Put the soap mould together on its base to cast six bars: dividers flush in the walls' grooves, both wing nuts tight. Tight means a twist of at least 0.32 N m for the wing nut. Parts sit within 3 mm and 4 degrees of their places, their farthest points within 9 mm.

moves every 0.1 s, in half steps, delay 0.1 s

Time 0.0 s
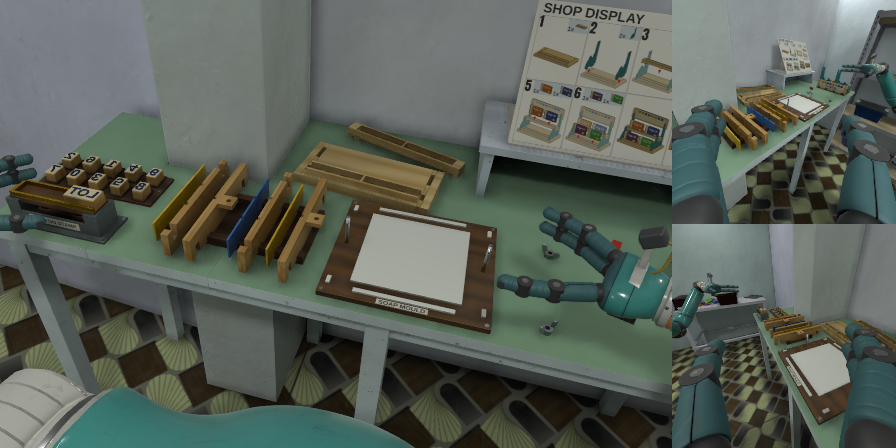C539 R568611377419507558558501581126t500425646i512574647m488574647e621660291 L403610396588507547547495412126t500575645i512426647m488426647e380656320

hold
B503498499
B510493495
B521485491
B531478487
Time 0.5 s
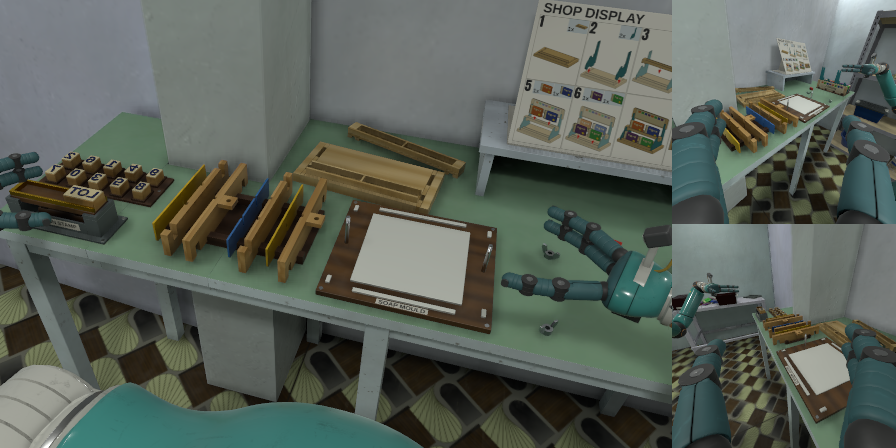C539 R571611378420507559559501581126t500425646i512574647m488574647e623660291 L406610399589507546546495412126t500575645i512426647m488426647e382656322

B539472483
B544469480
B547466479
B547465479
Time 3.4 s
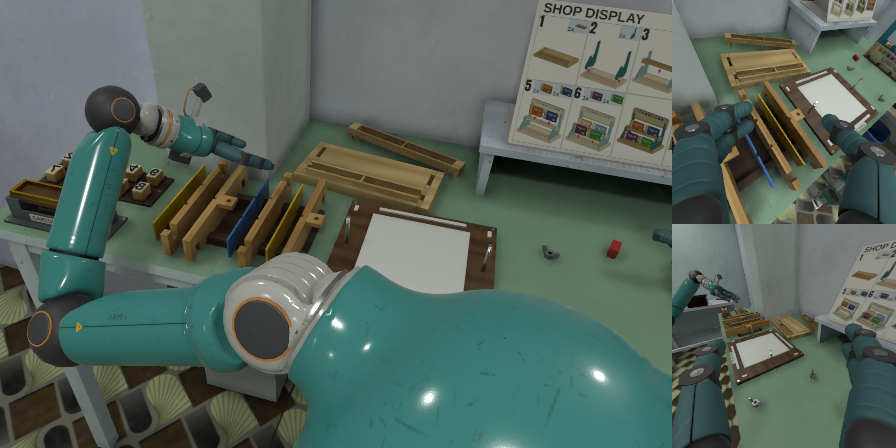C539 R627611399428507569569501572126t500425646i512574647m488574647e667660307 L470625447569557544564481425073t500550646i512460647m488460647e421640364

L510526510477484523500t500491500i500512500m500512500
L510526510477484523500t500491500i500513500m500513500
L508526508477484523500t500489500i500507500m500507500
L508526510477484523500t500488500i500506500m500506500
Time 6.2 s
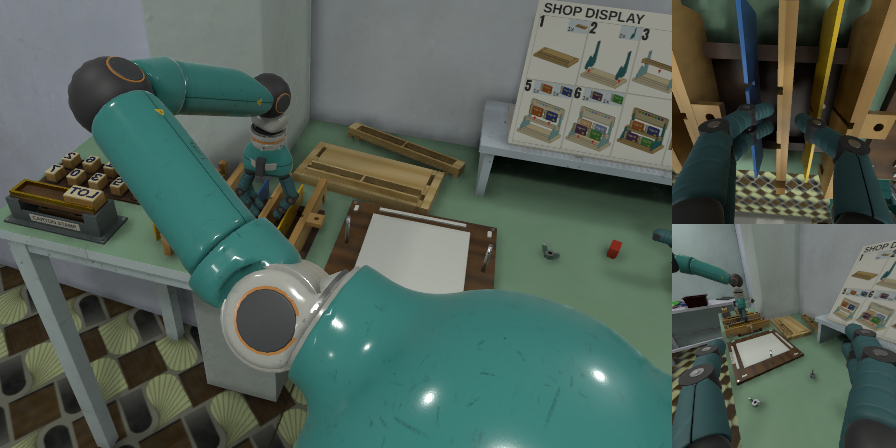C539 R627611399428507569569501572126t500425646i512574647m488574647e667660307 L475658455495600500596505474022t500521646i512481646m488481646e439574396

Lt500495500i500504500m500504500
Lt500495500
Lt500495500i500504500m500504500
Lt500495500i500504500m500504500
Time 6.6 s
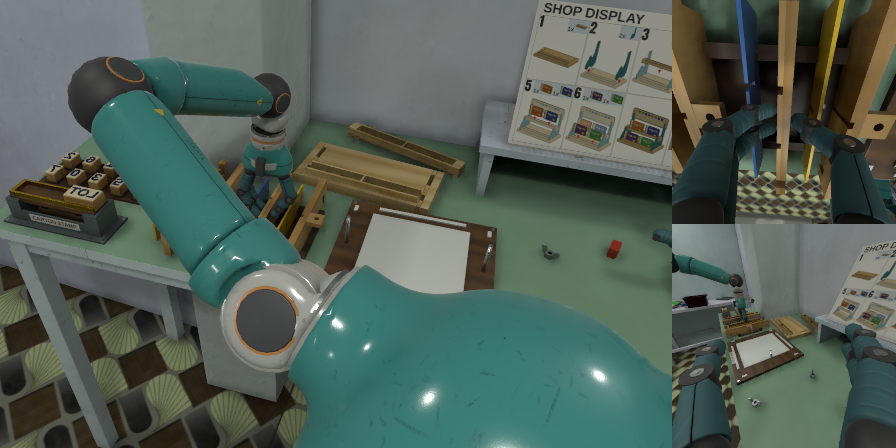C539 R627611399428507569569501572126t500425646i512574647m488574647e667660307 L475658455495600501596505474014t500516646i512485646m488485646e439574396

Lt500499500i500504500m500504500
Lt500497499i500501500m500501500
Lt500490496i500506498m500506498
Lt500484492i500510495m500510495
Lt500483491i500513494m500512494
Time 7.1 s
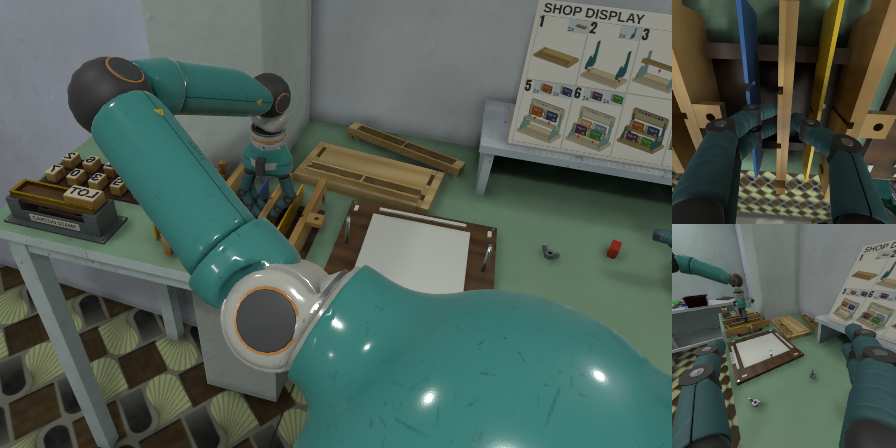C539 R627611399428507569569501572126t500425646i512574647m488574647e667660307 L475658455495600501596505474011t500514646i512486647m488486647e439574396

Lt500483492m500513495
Li500513495
hold
Lt500484493m500513495
hold
L500496500
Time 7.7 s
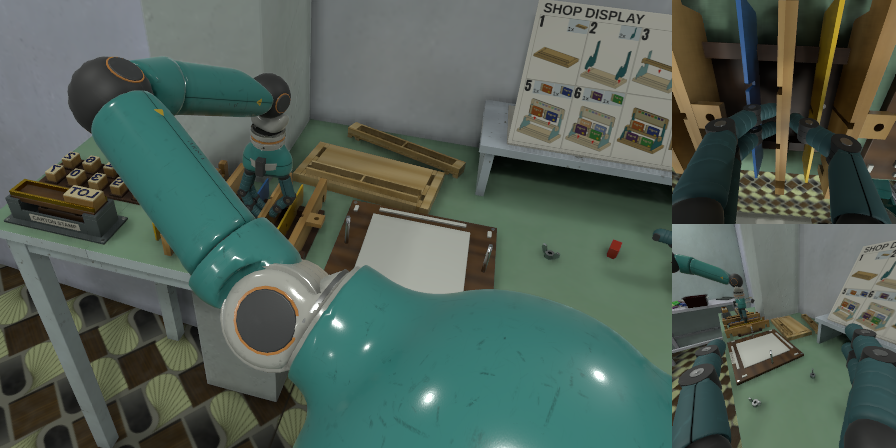C539 R627611399428507569569501572126t500425646i512574647m488574647e667660307 L475658455495600501596505474008t500512645i512487646m488487646e439574396

L500486500
L500474500
L500462500
L500450500
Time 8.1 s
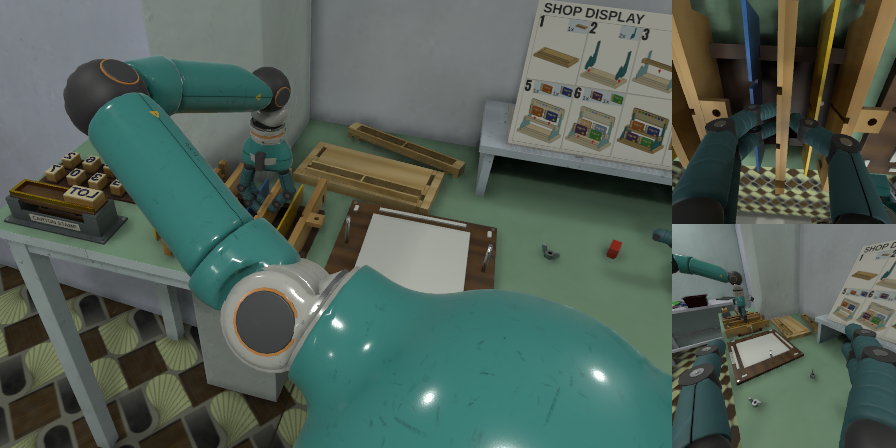C539 R627611399428507569569501572126t500425646i512574647m488574647e667660307 L475655455495600501596505474008t500512645i512487646m488487646e438575395

L502434500
L506428496498504500500
L519440487498514498500
L531458479498524498500
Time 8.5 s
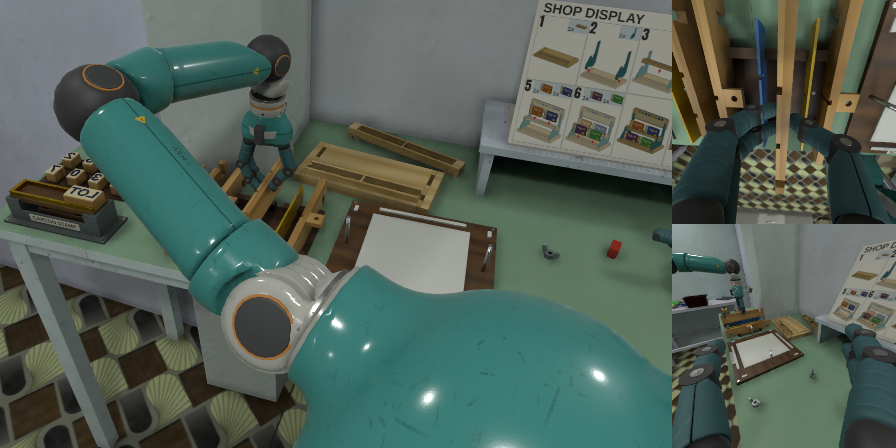C539 R627611399428507569569501572126t500425646i512574647m488574647e667660307 L476643454496600500596504473008t500512645i512487646m488487646e436576393

L543478470498532498500
L549492466496536496500
L551498464496538496500
L551498464498538496500
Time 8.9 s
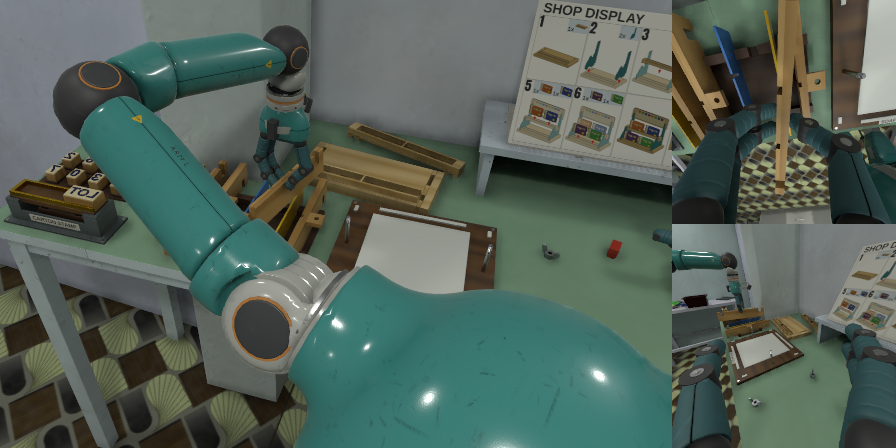C539 R627611399428507569569501572126t500425646i512574647m488574647e667660307 L486637447498600499586501449008t500512645i512487646m488487646e436575393

L551498462498538496500
L551498462496538496500
L551500464496536496500e520482509
L551500464496536498500e522482509
